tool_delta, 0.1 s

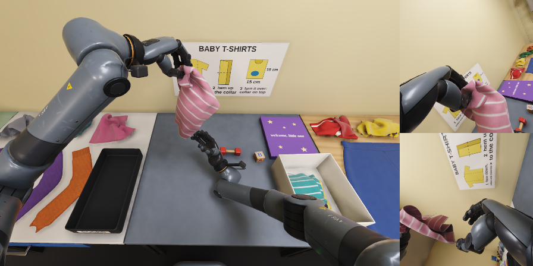R 0 533 430, -67 -73 -11, -16 0 99, 46, tips 17 16 123, 26 78 125, 6 78 125, -15 78 121. L -47 245 434, 39 87 30, -51 47 -72, 0, tips 19 -45 120, 25 -62 125, 6 -61 125, -13 -55 121. Base. Head 0 49. Camera 748, 0 75 66, 100 0 0

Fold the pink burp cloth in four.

R500499501500500500501t500500500i500499500m500500500r500500500 L500500500500500500499t502479490i498519492m500510496r500499500 B500500500 E500500
